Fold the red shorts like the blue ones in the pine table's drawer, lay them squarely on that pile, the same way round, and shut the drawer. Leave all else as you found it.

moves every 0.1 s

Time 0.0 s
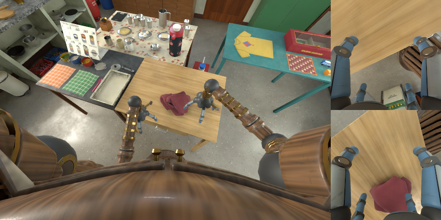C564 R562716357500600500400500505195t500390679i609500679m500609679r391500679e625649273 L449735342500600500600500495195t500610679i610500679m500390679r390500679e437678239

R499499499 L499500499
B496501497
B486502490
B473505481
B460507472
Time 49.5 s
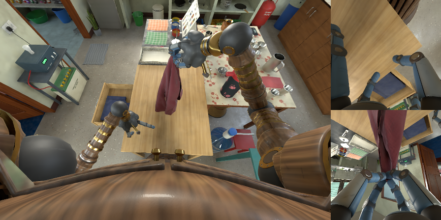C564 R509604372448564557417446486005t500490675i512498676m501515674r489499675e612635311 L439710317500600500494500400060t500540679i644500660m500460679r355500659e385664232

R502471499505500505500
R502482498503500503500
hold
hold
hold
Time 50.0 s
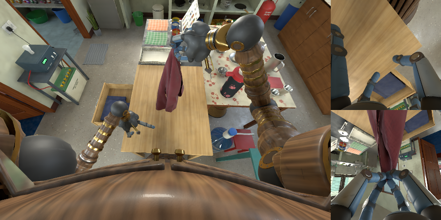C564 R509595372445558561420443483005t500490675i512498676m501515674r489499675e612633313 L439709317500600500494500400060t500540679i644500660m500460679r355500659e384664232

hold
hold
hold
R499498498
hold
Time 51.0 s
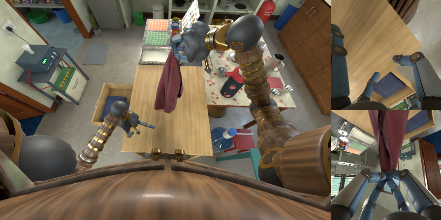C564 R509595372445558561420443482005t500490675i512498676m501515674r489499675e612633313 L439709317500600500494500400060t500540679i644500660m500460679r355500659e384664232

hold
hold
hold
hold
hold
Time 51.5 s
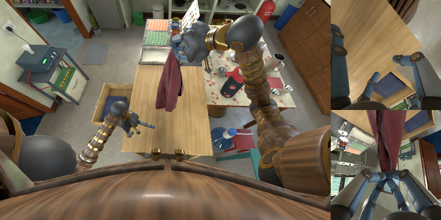C564 R509595372445558561420443482005t500490675i512498676m501515674r489499675e612633313 L439709317500600500494500400060t500540679i644500660m500460679r355500659e384664232

hold
hold
hold
hold
hold
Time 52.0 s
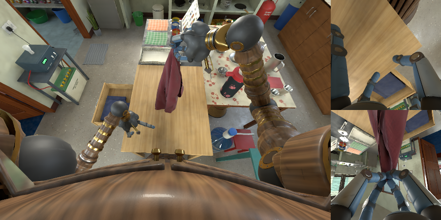C564 R509595372445558561420443482005t500490675i512498676m501515674r489499675e612633313 L439709317500600500494500400060t500540679i644500660m500460679r355500659e384664232

hold
hold
hold
hold
hold
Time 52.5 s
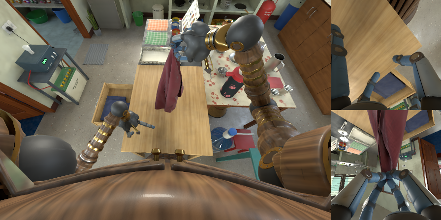C564 R509595372445558561420443482005t500490675i512498676m501515674r489499675e612633313 L439709317500600500494500400060t500540679i644500660m500460679r355500659e384664232

hold
hold
hold
hold
Lt500502501i502500498m500497501r500500499
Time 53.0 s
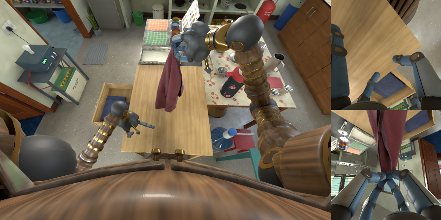C564 R509595372445558561420443482005t500490675i512498676m501515674r489499675e612633313 L439709317500600500494500400060t500540679i644500660m500460679r355500659e384664232

Lt500518505i494500504m500482505r508500506
Lt500543506i482500512m500458505r520500513
Lt500553501i473500515m500444500r522500513
Lt500547495i474500512m500448495r524500511
Lt500528494
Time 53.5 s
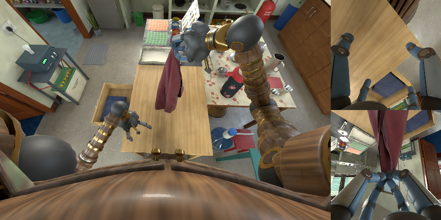C564 R509595372445558561420443482005t500490675i512498676m501515674r489499675e612633313 L439710317500600500494500400171t500595682i617500676m500405683r381500675e384664232

Lt500515497
Lt500507498i498500501
hold
Lt500499500
Lt500499500
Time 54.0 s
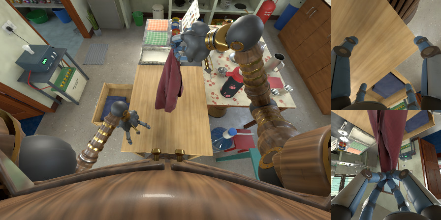C564 R509595372445558561420443482005t500490675i512498676m501515674r489499675e612633313 L439709317500600500494500400195t500611678i610500679m500390679r389500678e384664232

hold
Lt500499500i498500500m500501500r502500501
R501499498499501502500 L501498500501500499500t500493500i493500500m500507500r508500501
R502499498498503503500 L503497501502501497500t500488500i488500500m500512500r513500500
R502499498498505504500 L504496501503501496500t500489500i488500500m500511500r511500500
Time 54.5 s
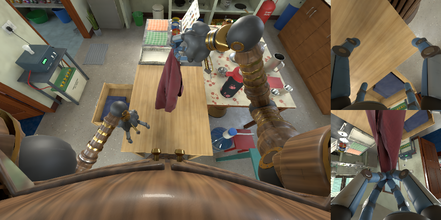C564 R509595372445557561421441485005t500490675i512498676m501515674r490499675e612634313 L440709318502600501494501400185t500602679i602500679m500398679r398500679e384664231

R502499498497505504500 L504495502503501496500t500492500i489500500m500511500r510500500
R502499497496506504500 L505494502503501496500t500495500i489500500m500511500r511500500
R503499498496506505500 L506494503504501495500t500495500i488500500m500511500r511500500
R503499498496507506500 L506494503504501494500t500494500i489500500m500511500r511500500
R503499498495507506500 L505493503504501494500t500493500i488500500m500511500r511500500
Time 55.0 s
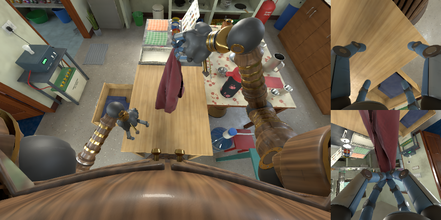C564 R510595372447557563425434497005t500490675i512498676m501515674r490499675e609637312 L442706320510599507493507401159t500592679i586500679m500413679r413500679e384663228

R502498498495507505500 L505493503504501494500t500492500i488500500m500511500r511500500
R503498498495508506500 L506493503504501494500t500491500i488500500m500511500r511500500
R503499498495508506500 L507493504505501493500t500491500i488500500m500511500r512500500
R503499497495508506500 L507493504505501493500t500491500i488500500m500512500r512500500
R503499497495509507500 L507493504505502493500t500491500i488500500m500512500r512500500
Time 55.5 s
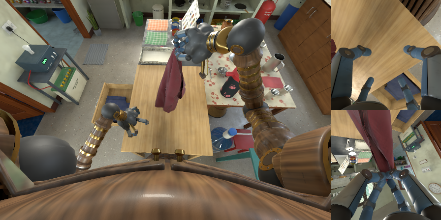C564 R512595372450558565435426516005t500490675i512498676m501515674r490500675e606638313 L447702323523596515492517402126t500577679i566500679m500432679r432500679e383662224

R504499497494509507500 L508492504505502493500t500491500i489500500m500512500r512500500
R504498498494509507500 L507492504506501493500t500489500i495500500m500505500r505500500e496495491
R503498498494509507500 L507492504506501492500t500488500i496500500m500506500r506500500
R503499498494509507500e502497502 L508492504506502492500t500488500r504500500
R504499498494510508500e511491502 L508492505506502492500t500496499i492500498m500508498r508500498
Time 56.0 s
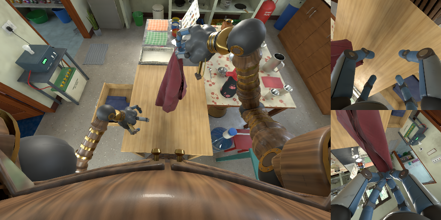C564 R514595371453558566448421533005t500490675i512498676m502515674r490500675e604639314 L451699326535591522492527404100t500562679i557500679m500443679r442500679e381659219

R505499498493510508500e514488502 L508492505505501492500t500499500i499500500m500502500r501500500
R505498499493509508500e513487503 L508491504505501492500t500499500i499500500m500501500r501500500
R504498499493509507500e515486504 L508491504506502492500t500488498i487500497m500514497r514500497
R504499498493510507500e514486504 L508492505506502492500t500497500i501500500m500499500r499500500
R503498498494510508500e513486502 L508492505506501492500t500499501
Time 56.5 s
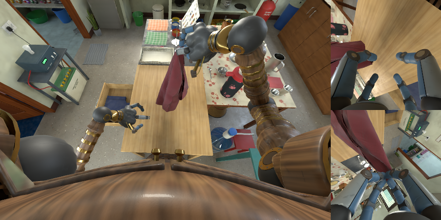C564 R516595371458561567470421553005t500490675i512497676m502515674r490500675e611632315 L456693330550581530494538408078t500552678i547500677m500453677r453500677e381658214

R503498498494509508500e513486502 L508492505506501492500t500503501
R505498498493509508500e514485502 L508492505506501491500
R505499497493510508500e513485502 L508492505506502491500
R504499497494510508500e513484501 L508491505506502492500
R504498497494509508500e513484501 L508491505506501492500
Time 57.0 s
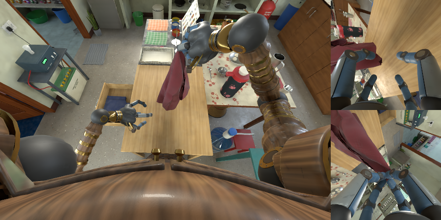C564 R518595371461563567493425566005t500490675i512497676m502515674r490500675e619623316 L461689333563569537498548412089t500555679i554500679m500446679r445500679e382656211

R504498497494509507500e513484502 L508492505506501492500
R504498497494509507500e512483501 L508493504506502493500
R503499497494509508500e507489500 L508493504505502493500
R503499497494509508500e505492501 L508493504505501492500
R504499497494509507500e508488501 L507493504505501492500
